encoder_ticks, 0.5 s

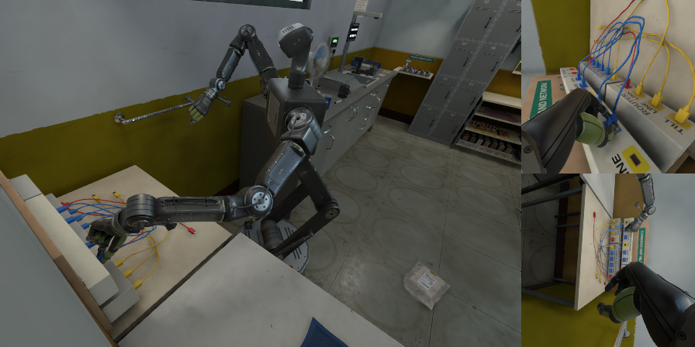R joints -26 134 3 131 -57 -10 109, 445 -220 247, 68 -7 -73, 9 100 -1, 13, tips 15 27 125, 15 67 125, 6 44 74, -10 40 66, -22 39 59. L joints 53 41 -22 55 62 -62 -92, 666 469 166, 52 43 -74, -46 87 18, 0, tips 21 -37 123, 16 -60 125, 7 -45 63, -10 -44 56, -22 -42 51. Torso joints 427. Base. Camera 364 914 763, -20 -78 -59, -98 19 9
1758,3576,2082,3542,1403,1939,3289,13,15,27,125,15,67,125,6,44,74,-10,40,66,-22,39,59,2656,2519,1802,2670,2757,1343,1005,0,21,-37,123,16,-60,125,7,-45,63,-10,-44,56,-22,-42,51,427,0,0,2048

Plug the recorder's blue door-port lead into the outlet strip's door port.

1755,3580,2085,3541,1406,1937,3289,13,15,28,124,15,67,125,6,43,74,-10,40,66,-21,39,60,2623,2521,1827,2693,2742,1396,1071,0,19,-67,108,23,-27,108,7,-45,63,-10,-44,55,-22,-42,51,427,0,0,2048
